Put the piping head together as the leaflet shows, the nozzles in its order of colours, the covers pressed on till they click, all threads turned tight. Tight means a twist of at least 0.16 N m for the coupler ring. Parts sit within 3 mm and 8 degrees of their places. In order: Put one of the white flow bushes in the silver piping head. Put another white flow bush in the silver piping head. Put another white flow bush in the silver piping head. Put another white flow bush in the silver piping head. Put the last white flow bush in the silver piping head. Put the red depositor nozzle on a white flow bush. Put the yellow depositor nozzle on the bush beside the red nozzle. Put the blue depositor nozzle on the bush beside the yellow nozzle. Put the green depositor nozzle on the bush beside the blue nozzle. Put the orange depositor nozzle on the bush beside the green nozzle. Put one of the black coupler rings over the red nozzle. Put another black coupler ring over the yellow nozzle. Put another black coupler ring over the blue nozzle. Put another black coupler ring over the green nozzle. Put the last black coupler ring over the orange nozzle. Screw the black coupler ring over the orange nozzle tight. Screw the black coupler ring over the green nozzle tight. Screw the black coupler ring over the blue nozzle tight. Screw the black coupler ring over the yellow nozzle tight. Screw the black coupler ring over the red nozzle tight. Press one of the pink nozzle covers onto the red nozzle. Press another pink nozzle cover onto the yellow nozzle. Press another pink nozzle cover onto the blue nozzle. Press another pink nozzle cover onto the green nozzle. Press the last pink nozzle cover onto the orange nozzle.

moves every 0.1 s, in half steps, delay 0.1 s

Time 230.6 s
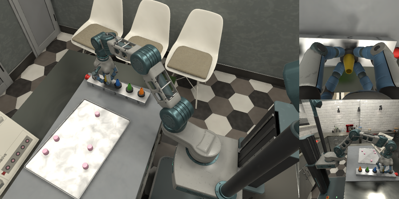C553 R452729462500600500470500595033t500474656i526500657m500526657r474500657e504647415

R500502500500614500500
R500502500500614500500
R500500500500614500500m500493498
R502502499500608500500
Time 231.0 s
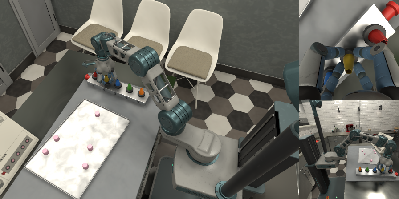C553 R452729462500600500544500590033t500474656i526500657m500526657r474500658e502648413

R500502500500594500500
R500500500500558500500i494501498
Ri494501498
R500502500i494501498m501493497
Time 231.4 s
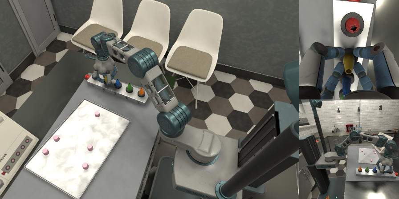C553 R452729462500600500590500544032t500474656i525500657m500525657r474500658e502648412

R500502500500500500500i494501498m501494497
Rt500502500i496501499m501496498r505500498
R500500500t500501500i499500500m500499500r502500500
R500498500500498500500t500499500i501500500m500502501r499500500
R500506500500482500500t500496500i503500500m500504501r497500500
R500516500500464500500t500494500i505500500m500506500r495500500
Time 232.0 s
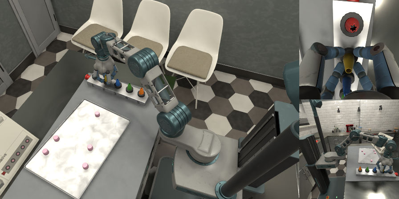C553 R452728462500600500590500544033t500474657i526500657m500525657r474500658e502648412

R500514500500454500500t500489500i511500500m500512500r489500499
R500508500500456500500t500497501i502500501m500499500r500500499
R500502500500474500500t500505499i492500498m500491498r510500497
Rt500512497i483500495m500482495r519500495
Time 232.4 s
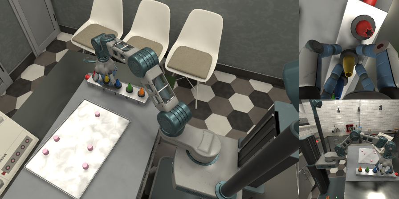C553 R452731462500600500573500568050t500465657i534500657m500534658r466500657e502648413

R500500500500498500500t500504500i495500500m500496500r503500500
Rt500499501i498500500m500498500r501500500
Rt500503499i491500497m500491497r508500497
Rt500509496i484500492m500484492r515500493
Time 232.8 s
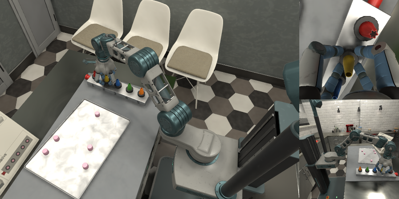C553 R452731462500600500570500572039t500470657i529500658m500528658r472500657e502648413

Rt500510496i482500492m500482492r517500493
R500500500500504500500r516500493
R500500500500516500500t500508497m500484493
R500500500500532500500
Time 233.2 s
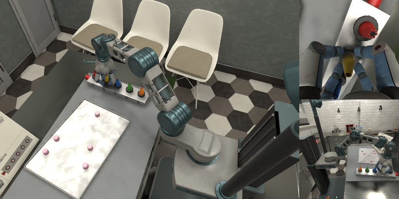C553 R452731462500600500572500570036t500472656i528500657m500527657r473500657e502648413

R500500500500550500500
R500500500500560500500
R500498500500564500500
R500498500500566500500
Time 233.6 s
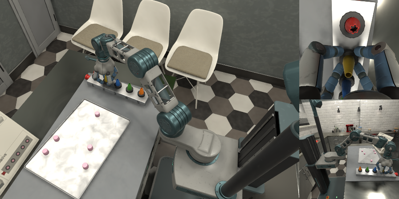C553 R452731462500600500592500539037t500471656i528500657m500527657r473500657e501649412

R498500501500566500500
R497500499500562500500
R499500498500540500500
hold
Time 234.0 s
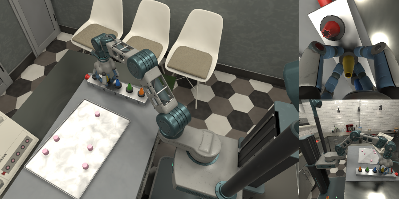C553 R452731462500600500600500496036t500471656i527500657m500526657r473500657e501650412

hold
R497498499t500507497i488500495m500488495r512500495
R497496499t500502499i496500498m500496498r504500498
R499494498t500499500i501500500m500501500r499500500
R499490498501502502500t500497500i503500500m500503500r497500500
